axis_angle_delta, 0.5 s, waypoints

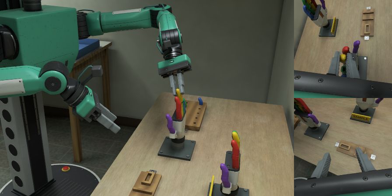R 662 -281 1007, 50 49 -71, 70 -71 0, 58. L 728 9 1017, 45 -53 -72, -89 -23 -38, 15. Base. Camera 1161 -931 1431, -47 79 -39, 86 51 1

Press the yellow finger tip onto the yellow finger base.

right position: 0.0 0.0 0.0
left position: -0.1 0.0 -0.9; rotation: 0.88 0.47 0.02 0.1; gripper: 0.0
base: 0.0 0.0 0.0
